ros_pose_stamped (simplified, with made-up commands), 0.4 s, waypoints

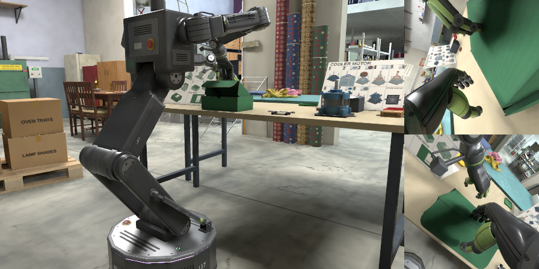R 474 6 945, -10 -1 -100, 98 17 -10, 68, tips 15 5 124, 21 88 126, 4 89 126, -13 89 122, -27 89 109. L 649 73 887, 42 1 -91, -4 100 -1, 60, tips 15 -9 124, 21 -85 125, 4 -84 125, -12 -85 122, -28 -87 110. Base. Camera -918 -1080 968, 74 65 -18, 66 -75 -1
right_pose: {position: {x: 0.4743, y: 0.0062, z: 0.9446}, orientation: {x: -0.643, y: -0.764, z: 0.036, w: 0.034}}
right_gripper: {position: 0.0679}
right_thumb: {thumb_x: 0.0151, thumb_y: 0.0054, thumb_z: 0.1244}
right_index: {index_x: 0.0211, index_y: 0.0880, index_z: 0.1256}
right_middle: {middle_x: 0.0041, middle_y: 0.0887, middle_z: 0.1257}
right_ring: {ring_x: -0.0127, ring_y: 0.0889, ring_z: 0.1219}
right_little: {little_x: -0.0268, little_y: 0.0887, little_z: 0.1093}
left_pose: {position: {x: 0.6493, y: 0.0728, z: 0.8874}, orientation: {x: -0.023, y: 0.976, z: -0.002, w: 0.215}}
left_gripper: {position: 0.0604}
left_thumb: {thumb_x: 0.0149, thumb_y: -0.0089, thumb_z: 0.1244}
left_index: {index_x: 0.0207, index_y: -0.0846, index_z: 0.1254}
left_middle: {middle_x: 0.0042, middle_y: -0.0842, middle_z: 0.1252}
left_ring: {ring_x: -0.0122, ring_y: -0.0851, ring_z: 0.1218}
left_little: {little_x: -0.0276, little_y: -0.0873, little_z: 0.1096}
base: {forward: 0.0000, left: 0.0000, turn_left: 0.000}

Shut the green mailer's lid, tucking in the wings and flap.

right_pose: {position: {x: 0.4741, y: 0.0065, z: 0.9439}, orientation: {x: -0.643, y: -0.764, z: 0.038, w: 0.035}}
right_gripper: {position: 0.0675}
right_thumb: {thumb_x: 0.0152, thumb_y: 0.0049, thumb_z: 0.1244}
right_index: {index_x: 0.0210, index_y: 0.0870, index_z: 0.1257}
right_middle: {middle_x: 0.0041, middle_y: 0.0880, middle_z: 0.1258}
right_ring: {ring_x: -0.0126, ring_y: 0.0892, ring_z: 0.1217}
right_little: {little_x: -0.0272, little_y: 0.0903, little_z: 0.1092}
left_pose: {position: {x: 0.6402, y: 0.0718, z: 0.8479}, orientation: {x: -0.018, y: 0.975, z: 0.002, w: 0.221}}
left_gripper: {position: 0.0603}
left_thumb: {thumb_x: 0.0148, thumb_y: -0.0091, thumb_z: 0.1244}
left_index: {index_x: 0.0207, index_y: -0.0851, index_z: 0.1253}
left_middle: {middle_x: 0.0042, middle_y: -0.0848, middle_z: 0.1251}
left_ring: {ring_x: -0.0122, ring_y: -0.0853, ring_z: 0.1218}
left_little: {little_x: -0.0275, little_y: -0.0873, little_z: 0.1097}
